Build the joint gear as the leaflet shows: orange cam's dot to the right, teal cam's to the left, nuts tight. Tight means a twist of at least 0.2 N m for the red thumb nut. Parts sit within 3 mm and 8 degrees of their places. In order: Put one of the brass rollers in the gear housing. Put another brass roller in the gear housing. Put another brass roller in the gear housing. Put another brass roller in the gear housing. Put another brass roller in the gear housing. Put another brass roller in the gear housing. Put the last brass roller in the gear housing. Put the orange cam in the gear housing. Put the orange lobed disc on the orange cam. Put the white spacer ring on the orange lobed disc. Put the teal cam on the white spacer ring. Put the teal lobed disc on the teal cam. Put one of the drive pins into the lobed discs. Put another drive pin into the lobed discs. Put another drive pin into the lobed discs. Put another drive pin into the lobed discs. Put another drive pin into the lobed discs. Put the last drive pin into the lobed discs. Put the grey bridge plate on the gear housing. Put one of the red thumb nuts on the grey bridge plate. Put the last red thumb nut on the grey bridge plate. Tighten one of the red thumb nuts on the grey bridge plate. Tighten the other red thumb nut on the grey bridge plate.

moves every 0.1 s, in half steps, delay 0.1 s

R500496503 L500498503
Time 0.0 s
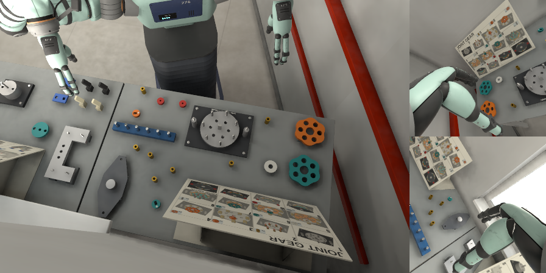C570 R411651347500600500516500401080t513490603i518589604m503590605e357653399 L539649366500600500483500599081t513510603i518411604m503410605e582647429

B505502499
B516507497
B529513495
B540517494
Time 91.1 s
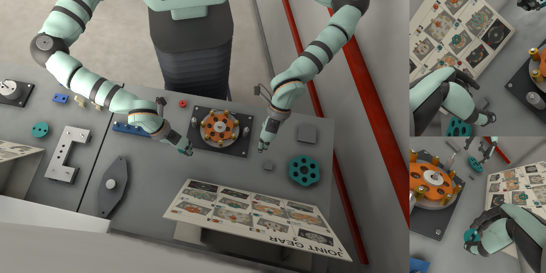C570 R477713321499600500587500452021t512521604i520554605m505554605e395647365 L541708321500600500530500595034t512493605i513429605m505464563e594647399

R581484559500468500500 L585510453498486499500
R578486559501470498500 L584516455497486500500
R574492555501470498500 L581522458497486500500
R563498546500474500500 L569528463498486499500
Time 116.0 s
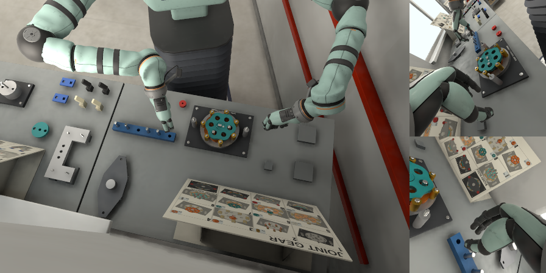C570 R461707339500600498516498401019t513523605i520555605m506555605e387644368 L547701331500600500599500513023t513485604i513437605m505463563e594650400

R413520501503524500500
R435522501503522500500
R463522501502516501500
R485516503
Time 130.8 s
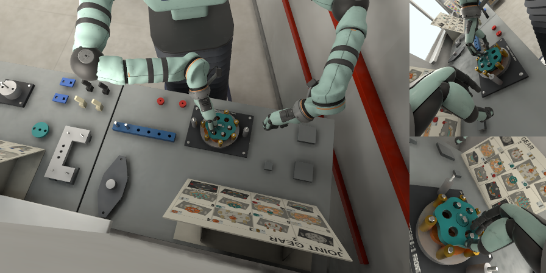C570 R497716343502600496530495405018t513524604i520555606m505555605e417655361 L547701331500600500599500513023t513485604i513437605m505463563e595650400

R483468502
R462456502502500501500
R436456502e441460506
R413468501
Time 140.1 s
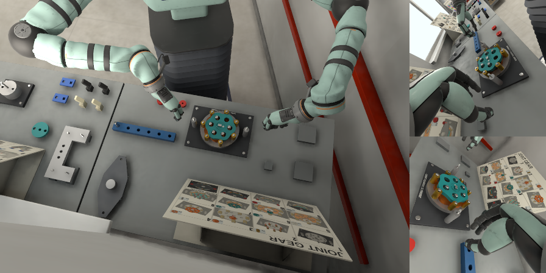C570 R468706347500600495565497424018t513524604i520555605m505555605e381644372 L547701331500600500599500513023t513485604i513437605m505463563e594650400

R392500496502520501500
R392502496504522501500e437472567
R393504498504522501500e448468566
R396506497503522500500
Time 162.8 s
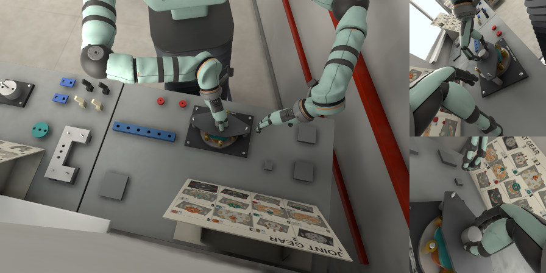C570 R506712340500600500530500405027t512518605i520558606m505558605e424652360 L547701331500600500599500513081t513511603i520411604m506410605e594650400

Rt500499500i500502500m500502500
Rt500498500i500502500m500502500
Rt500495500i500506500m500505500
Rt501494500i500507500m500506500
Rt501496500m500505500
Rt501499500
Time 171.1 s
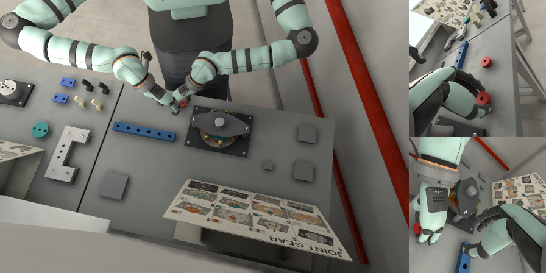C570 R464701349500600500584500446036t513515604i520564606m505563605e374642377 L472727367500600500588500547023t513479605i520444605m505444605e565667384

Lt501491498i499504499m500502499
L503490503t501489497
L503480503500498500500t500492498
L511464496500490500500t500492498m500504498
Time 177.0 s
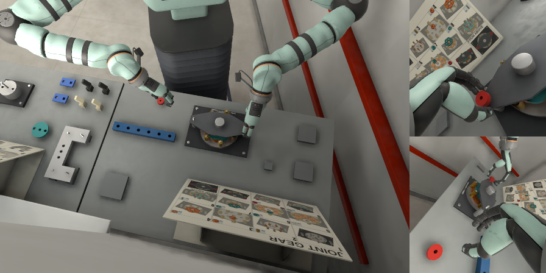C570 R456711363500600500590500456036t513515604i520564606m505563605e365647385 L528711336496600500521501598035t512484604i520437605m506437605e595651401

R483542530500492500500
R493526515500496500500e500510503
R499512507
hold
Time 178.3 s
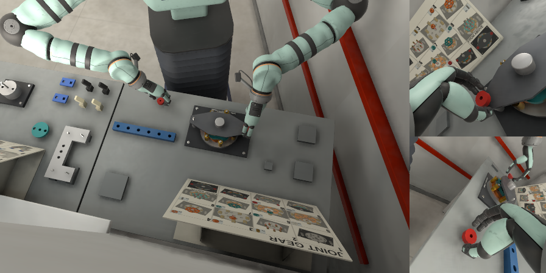C570 R452726370500600500593500462036t513515604i520564606m505563605e363654389 L528711336496600500521501598035t512484604i520437605m506437605e595651400

Rt500503500i500496500m500496500
R499500502t500505500i500494500m500495500
R499500502i500494500m500494500
Rt500504500i500494500m500494500
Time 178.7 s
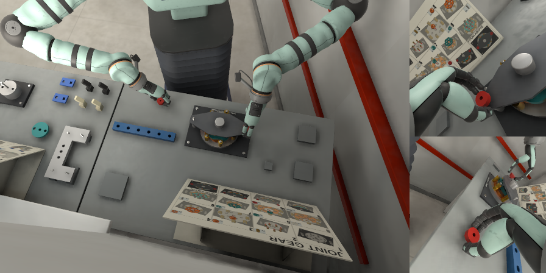C570 R452727370500600500593500463028t513518604i520559606m505560606e363655389 L528711336496600500521501598035t512484604i520437605m506437605e595651400

R502498501t500504500i500494500m500494500
Rt500504500i500493500m500494500
Rt500502499i500498499m500498499
Rt500508498i500497498m500497498
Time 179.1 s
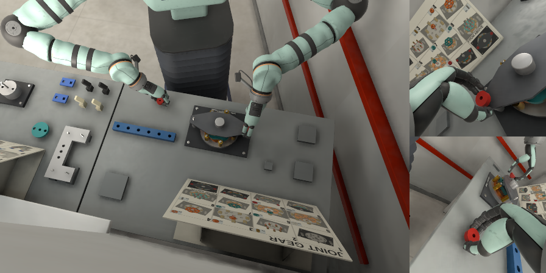C570 R452727370500600500593500463022t513520605i520554606m505554606e363655389 L528711336496600500521501598035t512484604i520437605m506437605e595651400

Rt501514496i499495497m500495497
R500494503t501515496i499494498
R502486501i499493499m500494498
R504478498
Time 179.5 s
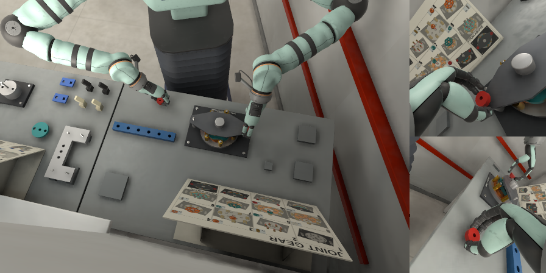C570 R452727370500600500593500463020t513521604i520554605m505554605e363655389 L528711336496600500521501598035t512484604i520437605m506437605e595651400

R517468488i499493498
R535458477t502513497
R550452464
R564452454
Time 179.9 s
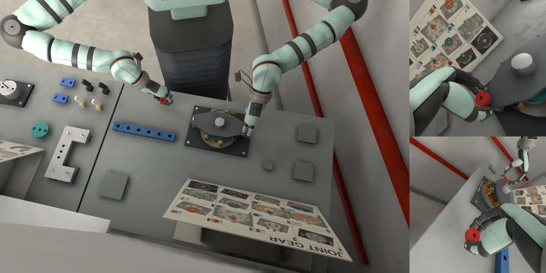C570 R457719366500600500593500463020t512521604i521554605m505554605e366652385 L528711336496600500521501598035t512484604i520437605m506437605e595651400

R569452451
R568454449
R566456451
R564462454
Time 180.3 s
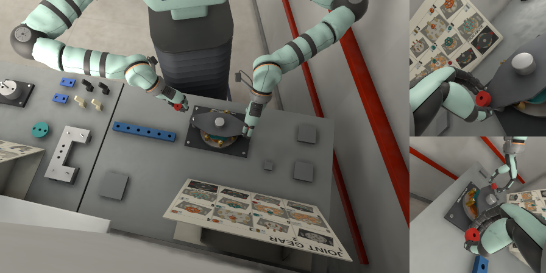C570 R472710354500600500593500463020t513522604i521554605m505554605e378649374 L528711336496600500521501598035t512484604i520437605m506437605e594651400

R553474461
R540486471
R523498485
R507506495
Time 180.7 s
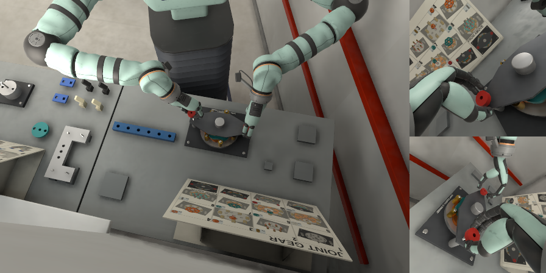C570 R483705346500600501593500463020t513522604i521554605m505554605e390647367 L528711336496600500521501598035t512484604i520437605m506437605e595651400

R500506500
R499500502500502500500
hold
hold
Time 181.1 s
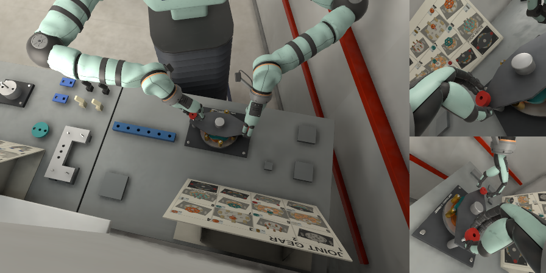C570 R484707345500600500593500462020t513522604i521554605m505554605e391648366 L528711336496600500521501598035t512484604i520437605m506437605e595651401

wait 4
R499502502
R499508502497500500500
R500510503t503513497i498493498
R499508504
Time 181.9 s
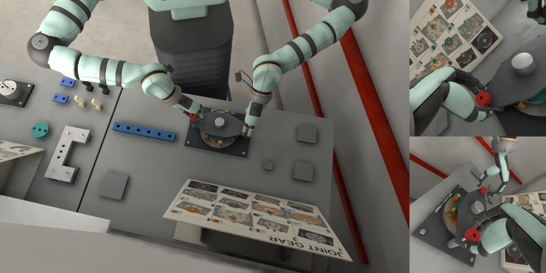C570 R484708345500600500593500462020t513522604i521554605m505554605e391649366 L528711336496600500521501598035t512484604i520437605m506437605e595651401

R499504502
R499502502
R499502502
hold
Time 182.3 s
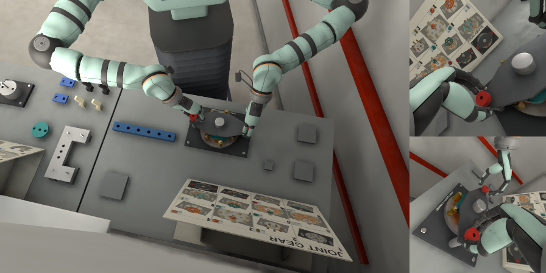C570 R484710345500600499593500462020t514521604i520554605m505554605e391650367 L528711336496600500521501598035t512484604i520437605m506437605e595651401

hold
hold
R499500504
R499504504
hold
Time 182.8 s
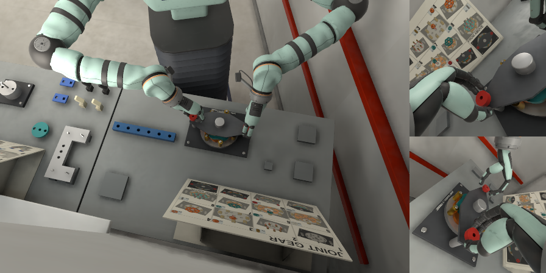C570 R484710345500600499592500462020t514522604i520554605m505554605e391650367 L528711336496600500521501598035t512484604i520437605m506437605e595651401

Rt500509498i499494498m500495498
Rt500503499i500498499m500498499
R499498504t500499500i500501500m500500499
Rt500498500i500501500m500501500
R499498502t500498500i500502500m500501500
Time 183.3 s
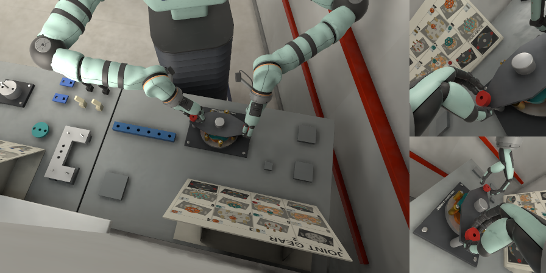C570 R484711345500600499592500462023t514520604i520556606m505556605e391651367 L528711336496600500521501598035t512484604i520437605m506437605e595651401

R499498502t500497500i500502500m500502500
Rt500495500i500507500m500507500
Rt499496500m500507500 L499498502
hold
R503496503t499502500i500499500m500499500 L501496498t500499500
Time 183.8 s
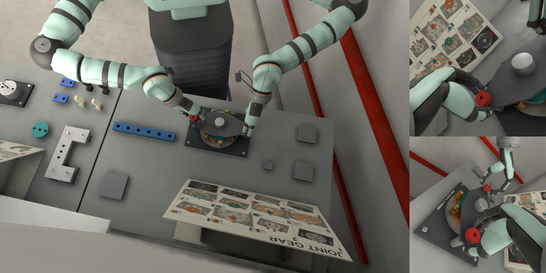C570 R484711345500600499593500462034t514516604i520562606m505563605e391651367 L528711336496600500521501598035t512484604i520437605m506437605e595651400

R516494506 L504496485499500494500t501491499i499504500m500503500
R528494507 L508496475499500492500t500498500i500503500m500502500
R529496509501500498500 L510496472t501491498i500504499m500503499
R517496514t501505500 L517496486500500497500t502479495i499507498m499506498
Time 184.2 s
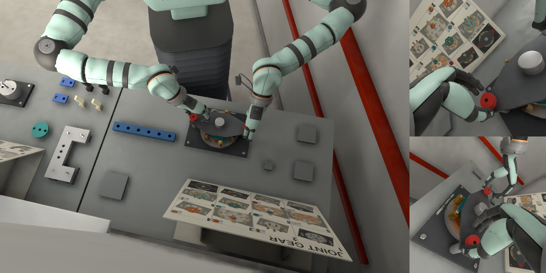C570 R487711347500600500592500462036t512512605i520561606m505561605e394651365 L529711332500600500521500598035t512487605i520440605m506439605e593650399

R473498532500500500500t500507500 L529496531t503470492i499510498m499509497
R444498542t500506500 L530496561t501501501i500497501m500498501
R465496520t500502500 L507496539
R490496484t500499500 L475496508
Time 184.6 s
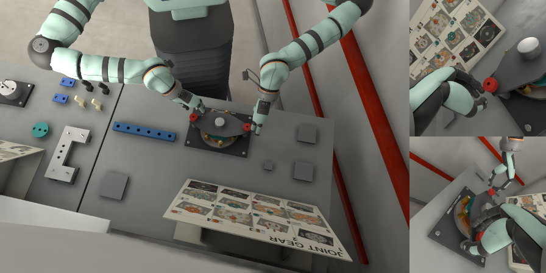C570 R482711352500600500592500462030t513519605i520561606m506562606e389651368 L535711338500600500521500598015t513471602i519444605m505443604e598649404

R487498450m500498499 L446498502
R473500439m499497499 L429498514i502498500
R461500460m499494499 L442498527
R476496482i499496499m500498500 L465496520i501505500
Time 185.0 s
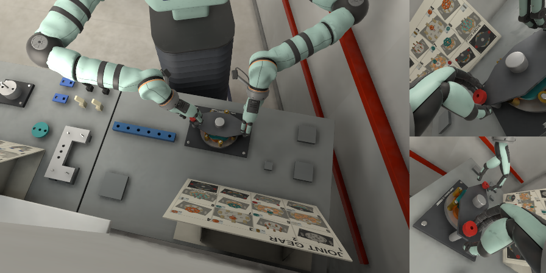C570 R480711342500600500593500462032t513518605i521564606m505561605e388650368 L525711339500600500521500598034t512481605i520437605m505433606e594651399

R530494491 L486496476i500502500m500508499e480498481
R566496495m500501500 L503498443m500503500
R546498507 L519500461
R513498521 L528500492m500499500
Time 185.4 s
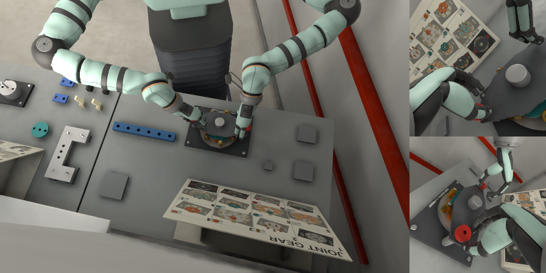C570 R485711341500600500593500462031t512517605i520560605m506560605e393650366 L523711333500600500521500598029t512482605i520440605m505440605e589651396

R505498532i500501500 L530496501
R513498534t505504500 L532496495t493499499
R527496524 L530498483t491496499
R520498519t507507499 L529498487t490492499
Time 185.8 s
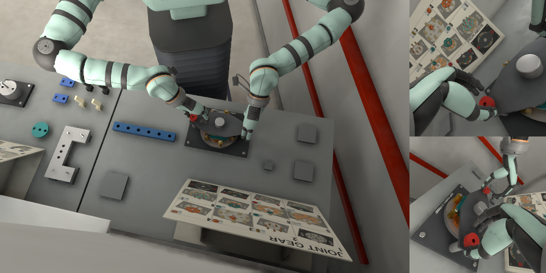C570 R487711346500600500593500462035t510513605i520561605m505561605e394651365 L528711333500600500521500598038t518490605i520440605m505439605e592650398

R478500533t504509499 L538498529t493487498
R447498542 L534500559t498491499
R464494519t499500500 L504496539t502499500
R487496484t498498500 L471494510t503502501
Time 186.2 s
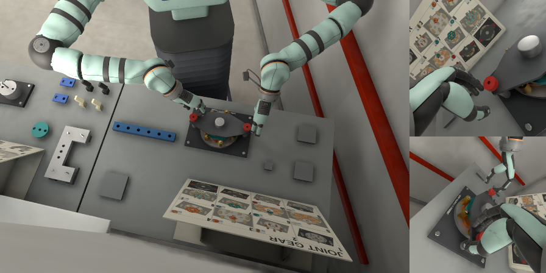C570 R483711352500600500593500462028t515521604i520561605m506561605e389651368 L535711338500600500521500598027t509479604i520440605m505439605e598649404

R485498452 L446496502
R473498439m499497499 L430498512
R463500460m498494499 L443498525
R476498482i499495500 L465496520i501505499
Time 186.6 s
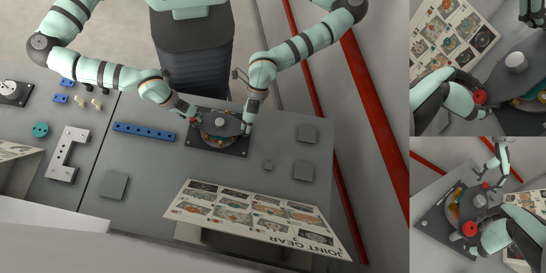C570 R480711342500600500593500462031t513519604i520564605m506561605e388650368 L525711339500600500521500598034t512482605i520438605m505433606e593651399

R530494491m500499500e539498481 L486496476i500501500m501508499
R568494493m501501500 L503498443m500503500
R545498506 L521500462
R511500522i500501500 L529498493m500499500e511490509
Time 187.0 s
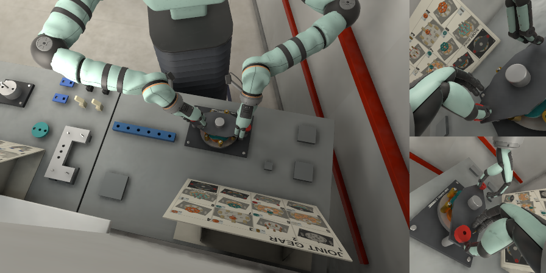C570 R485711341500600500593500462030t512517604i520560605m506560605e394649365 L523711333500600500521500598030t512482605i520440605m505440605e590652396

R505498532 L530496501
R513496534 L531496494t493498499
R527498524t507504501 L528498482t491496499
R522500521t507507500 L527498489t491491499
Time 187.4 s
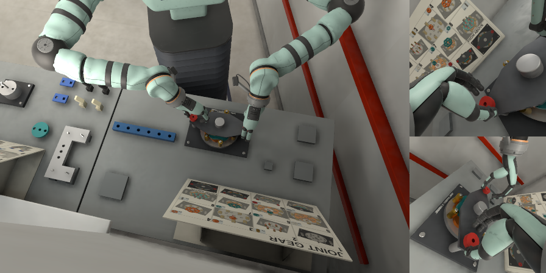C570 R487711346500600500593500462036t509513604i520561605m506561605e394650365 L528711332500600500521500598038t518490605i520439605m506439605e592650398

R479500535t505509500 L538498529t493487498
R447498542 L534500559t498492499
R464496519t499500500 L504496539t502499500
R487496484t498498500 L471494510t503502501
